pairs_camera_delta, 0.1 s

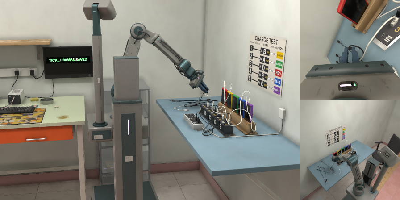R 360 -64 2373, 66 66 35, -46 73 -50, 11. Base. Camera 670, 0 -97 -25

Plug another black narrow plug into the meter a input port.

position x=-14 y=+2 z=-26 rotation rx=-10.5 ry=-9.8 rz=-4.1 grip=-10 | base forward=+0 left=+0 turn_left=+0.0
